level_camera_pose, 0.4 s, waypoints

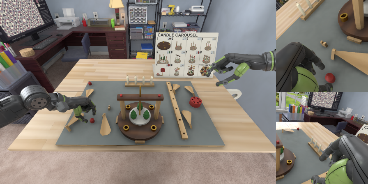R 286 259 365, -55 83 -2, -59 -37 72, 20, tips 15 23 124, 16 71 125, 6 44 74, -10 40 66, -21 39 59. L -224 452 333, 18 98 -10, -50 1 -87, 19, tips 15 -23 124, 15 -70 126, 6 -44 74, -10 -40 66, -21 -39 59. Base. Head 0 42. Camera 499, 0 67 74, 100 0 0
R572565341445583498441463572020t500500500i500500500m500500500r500500500l500500500 L444613333518598490450501413019t500500500i500500500m500500500r500500500l500500500 B500500500 E500500

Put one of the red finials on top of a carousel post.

Rr500500499 L445618333518598490450501413018i500499500l499500500
